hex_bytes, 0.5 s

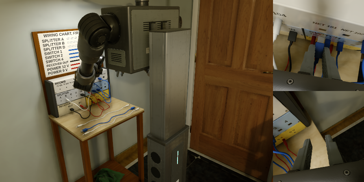R -145 430 1535, -25 82 52, 90 0 44, 27. L -346 446 1439, -36 86 35, 69 0 72, 15. Base. Camera 656, -1 35 94, 100 3 0

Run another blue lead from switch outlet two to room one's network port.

800800800800800800C1787F7FB84C800800800FFF800800800
